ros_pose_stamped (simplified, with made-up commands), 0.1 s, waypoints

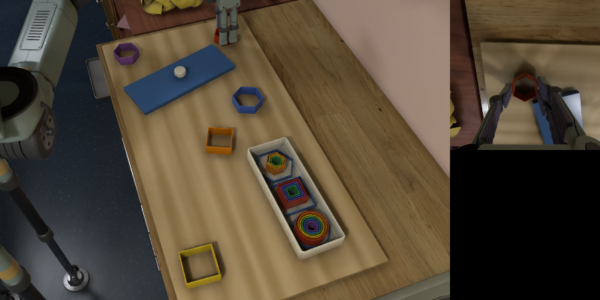R 728 235 953, 0 0 -100, 2 -100 0, 45. Base. Camera 402 -672 1727, 21 56 -80, 94 -34 1
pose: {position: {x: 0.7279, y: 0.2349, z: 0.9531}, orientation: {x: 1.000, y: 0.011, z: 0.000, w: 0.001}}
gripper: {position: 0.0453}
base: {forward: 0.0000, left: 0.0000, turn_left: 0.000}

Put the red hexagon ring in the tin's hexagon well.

pose: {position: {x: 0.7276, y: 0.2295, z: 0.9802}, orientation: {x: 1.000, y: 0.012, z: 0.002, w: -0.001}}
gripper: {position: 0.0425}
base: {forward: 0.0001, left: -0.0001, turn_left: 0.000}
